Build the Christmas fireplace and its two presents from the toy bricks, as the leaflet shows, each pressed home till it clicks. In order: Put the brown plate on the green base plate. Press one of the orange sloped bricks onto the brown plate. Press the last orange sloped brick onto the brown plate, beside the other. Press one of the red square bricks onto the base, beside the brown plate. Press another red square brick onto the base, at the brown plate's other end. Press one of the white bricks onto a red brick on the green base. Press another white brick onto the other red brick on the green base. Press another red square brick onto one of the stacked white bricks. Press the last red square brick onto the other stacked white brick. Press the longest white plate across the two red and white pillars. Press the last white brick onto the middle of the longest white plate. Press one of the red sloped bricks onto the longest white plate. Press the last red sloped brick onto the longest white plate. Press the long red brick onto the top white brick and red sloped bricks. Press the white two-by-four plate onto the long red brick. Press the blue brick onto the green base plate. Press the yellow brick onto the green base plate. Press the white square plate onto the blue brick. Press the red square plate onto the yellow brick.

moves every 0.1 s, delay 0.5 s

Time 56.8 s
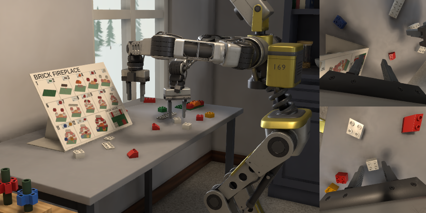C513 R518621697500600500402500478050e554544756 L474597685500600500591500458050e503535619

R500500500500500500460
R500500500500500500460
R500500500500500500460
R500500500500500500490
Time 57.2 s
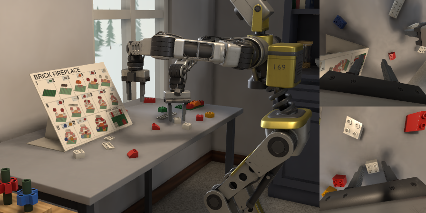C513 R518622697500600500402500478050e554545756 L474597685500600500591500458050e503535619

R501498500500500500490
R501488501500500500490
R502477505500501500500
R507472518500504500500
R512473531500506500500
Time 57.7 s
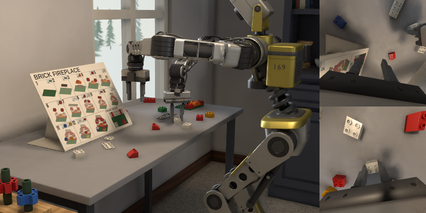C513 R518622697500600500402500478030e554545756 L474597685500600500591500458050e503535619

R516477541500508500500
R518483545500509500500
R519487548500512499500
R520490549500515499500e530486539
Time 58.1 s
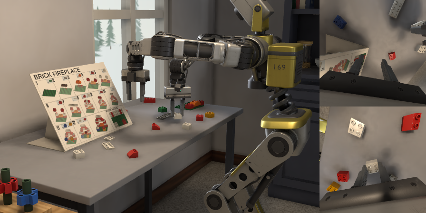C513 R519615701500600500402500481030e556540760 L474597685500600500591500458050e503535619

R520492549500518499500
R519493548500520500500
R519495548501520500500
R519495549501520499500
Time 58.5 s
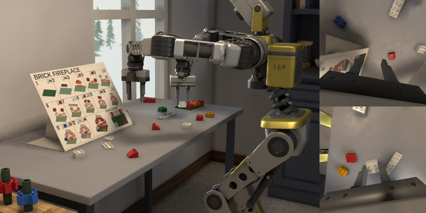C513 R527606719499600500400499495030e565534778 L474597685500600500591500458050e503536619

R520496549500520499500
R520498549500519500500
R520500549500516500500
R519502549500513499500e540502516
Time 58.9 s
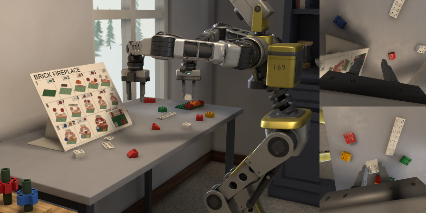C513 R535603740499600500403499523030e580530794 L474597685500600500591500458050e503536619

R519505548501510499500
R518509544501508500500
R514517535500506500500
R509523524500504500500
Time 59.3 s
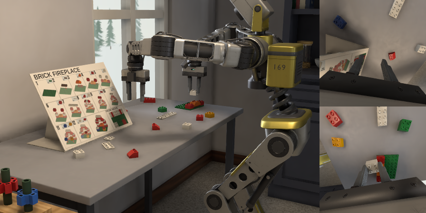C513 R543602761499600499412500548030e598531805 L474597685500600500591500458050e503536619

R504521512501502500500
R502516504
R500509500
hold
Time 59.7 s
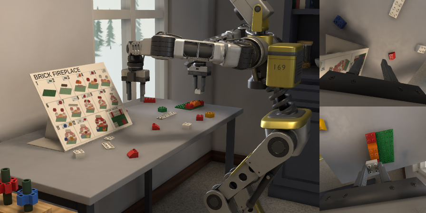C513 R550607780500600499419500559030e613534810 L474597685500600500591500458050e503536619

hold
hold
R498500498
R497501496
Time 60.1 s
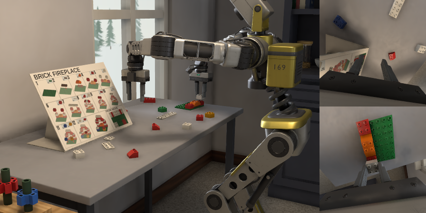C513 R551614783500600500420500560030e614537810 L474597685500600500591500458050e503536619

R497502497
R499502499
R500502500
R501503500
R500504500
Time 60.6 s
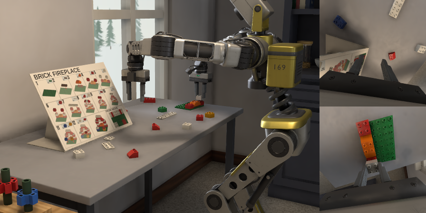C513 R550614782500600500420500560030e613537810 L474597685500600500591500458050e503536619

R500505500
R500507500
R500511500
R500507500
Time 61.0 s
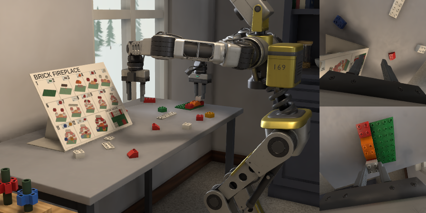C513 R550615782500600500420500560030e613537810 L474597685500600500591500458050e503536619

R500502500
hold
hold
R500501500
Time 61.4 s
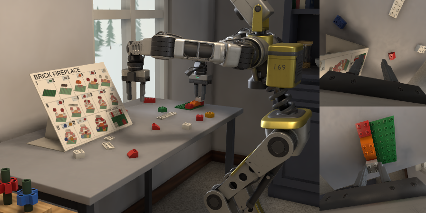C513 R550616782500600500420500560030e612538810 L474597685500600500591500458050e503535619

hold
R500501500500500500520
hold
hold
hold
